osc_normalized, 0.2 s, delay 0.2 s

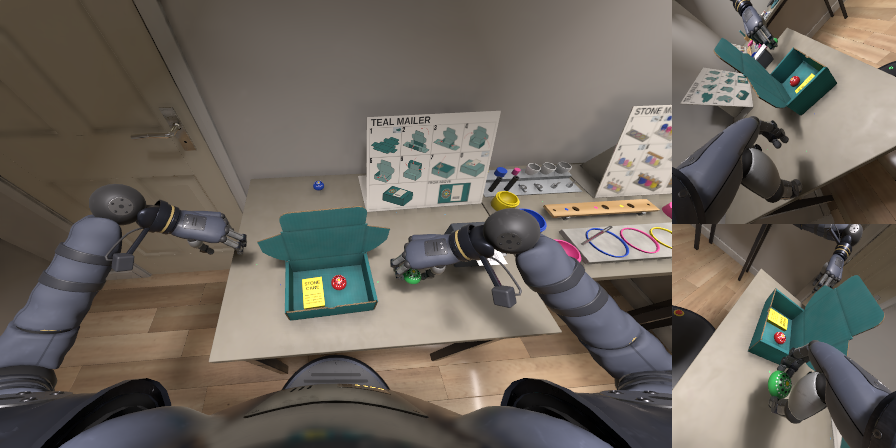R 349 -180 113, 8 -2 -100, 14 99 -1, 36, tips 16 20 124, 24 72 125, 6 71 125, -10 43 56, -22 42 51. L 416 281 115, 14 1 -99, -11 99 0, 58, tips 15 -10 125, 24 -83 125, 6 -83 125, -10 -40 66, -22 -39 60. Base. Head 0 53. Camera 124 0 605, 61 0 -80, 0 -100 0

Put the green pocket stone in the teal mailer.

[-0.040, 0.279, -0.014, 0.003, 0.016, 0.105, 0.57, -0.010, 0.002, 0.001, 0.000, 0.000, 0.000, 0.000, 0.000, 0.000, 0.000, 0.000, 0.000, 0.000, 0.000, 0.000, 0.000, 0.000, 0.000, 0.000, 0.000, 0.000, -0.21, 0.000, 0.000, 0.000, 0.000, 0.000, 0.000, 0.000, 0.000, 0.000, 0.000, 0.000, 0.000, 0.000, 0.000, 0.000, 0.000, 0.000, 0.000, 0.000, 0.000]
